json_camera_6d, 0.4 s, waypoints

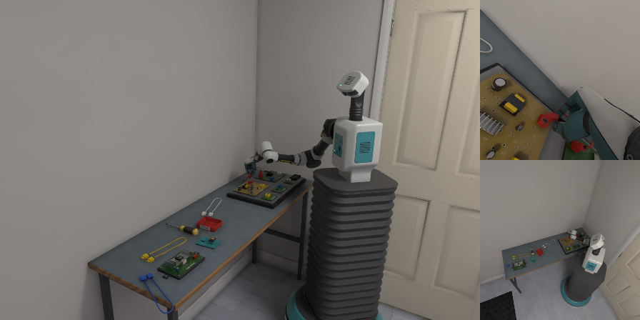R 71 89 2241, 6 88 47, -86 -19 47, 0, tips 16 36 124, 16 59 126, 7 45 62, -10 43 56, -22 41 51. Base. Camera 888, 1 -95 -31
{"arm": {"position": [0.071, 0.089, 2.241], "rotation": [-0.506, 0.431, -0.747, -0.861, -0.191, 0.472], "gripper": 0.000, "thumb": [0.016, 0.036, 0.124], "index": [0.016, 0.059, 0.126], "middle": [0.007, 0.045, 0.062], "ring": [-0.010, 0.043, 0.056], "little": [-0.022, 0.041, 0.051]}, "base": [0.000, 0.000, 0.000]}

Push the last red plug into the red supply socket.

{"arm": {"position": [0.071, 0.086, 2.241], "rotation": [-0.506, 0.432, -0.747, -0.860, -0.190, 0.473], "gripper": 0.000, "thumb": [0.018, 0.044, 0.122], "index": [0.017, 0.050, 0.123], "middle": [0.007, 0.045, 0.062], "ring": [-0.010, 0.043, 0.056], "little": [-0.022, 0.041, 0.051]}, "base": [0.000, 0.000, 0.000]}
